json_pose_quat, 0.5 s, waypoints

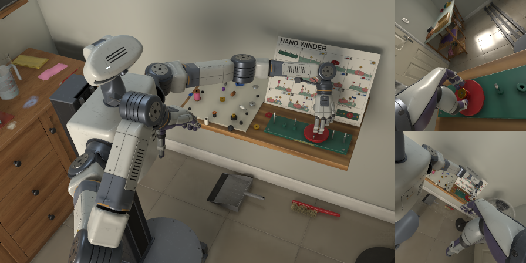R 299 -118 458, -1 0 -100, 18 98 0, 96, tips 15 -12 123, 21 106 124, 4 106 125, -13 107 122, -28 104 102. L 626 452 61, 0 0 -100, -24 97 0, 33, tips 15 -23 124, 24 -71 125, 6 -70 125, -10 -41 60, -22 -41 54. Base. Camera 680 -744 1186, -32 64 -70, 93 36 -9
{"right": {"position": [0.299, -0.118, 0.458], "rotation": [0.003, -0.093, -0.996, 0.001], "gripper": 0.096, "thumb": [0.015, -0.012, 0.123], "index": [0.021, 0.106, 0.124], "middle": [0.004, 0.106, 0.125], "ring": [-0.013, 0.107, 0.122], "little": [-0.028, 0.104, 0.102]}, "left": {"position": [0.626, 0.452, 0.061], "rotation": [0.003, 0.122, -0.993, 0.000], "gripper": 0.033, "thumb": [0.015, -0.023, 0.124], "index": [0.024, -0.071, 0.125], "middle": [0.006, -0.070, 0.125], "ring": [-0.010, -0.041, 0.060], "little": [-0.022, -0.041, 0.054]}, "base": [0.000, 0.000, 0.000]}

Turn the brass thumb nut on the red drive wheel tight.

{"left": {"position": [0.626, 0.453, 0.060], "rotation": [0.000, 0.407, -0.913, -0.002], "gripper": 0.031, "thumb": [0.015, -0.024, 0.124], "index": [0.024, -0.070, 0.126], "ring": [-0.010, -0.040, 0.065], "little": [-0.022, -0.040, 0.058]}}
